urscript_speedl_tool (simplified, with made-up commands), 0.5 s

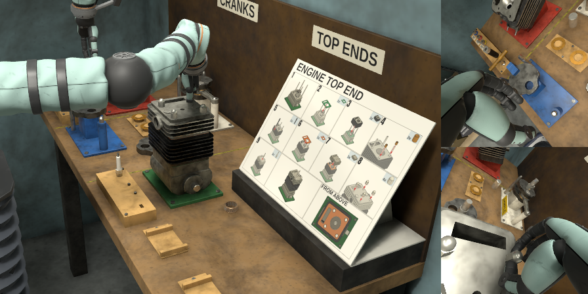R -63 485 1244, 0 100 -1, 8 1 100, 3, tips 14 28 89, 16 51 91, 6 36 60. L -329 430 1403, 19 91 -38, 42 -42 -80, 32, tips 13 -16 105, 20 -61 105, 5 -62 105. Base. Camera 1477, 1 44 90, 100 -2 0

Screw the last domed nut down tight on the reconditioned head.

right: speedl(in_tool([0.003, -0.003, 0.000, 0.01, 0.02, 2.09]), a=5)
right: rq_move(255)
right: set_thumb([0.000, 0.001, 0.002])
right: set_index([0.000, -0.003, 0.000])
right: set_middle([0.000, 0.000, -0.009])
left: speedl(in_tool([0.000, -0.001, 0.000, 0.00, 0.00, 0.00]), a=5)
left: rq_move(152)
left: set_thumb([0.000, 0.000, 0.000])
left: set_index([0.000, 0.000, 0.000])
left: set_middle([0.000, 0.000, 0.000])
set_base([0.000, 0.000, 0.002])
